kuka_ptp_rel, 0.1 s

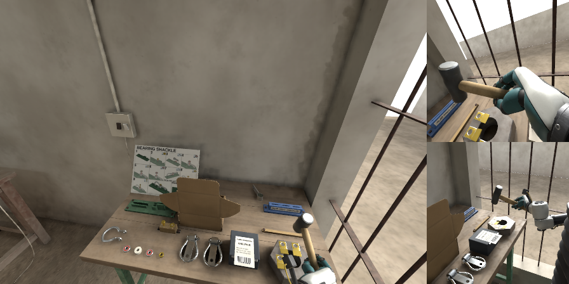R joints -27 11 109 -66 -73 153, 301 -436 170, 72 -47 -51, -42 -88 23, 0, tips 10 38 123, 24 55 126, 5 48 123, -12 49 122, -27 51 109. Torso joints 458. Base. Camera 79 -31 789, 85 -24 -47, -27 -96 0

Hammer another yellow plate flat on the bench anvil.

PTP_REL {A1 -0.51, A2 0.27, A3 1.76, A4 0.21, A5 -0.48, A6 -0.74}
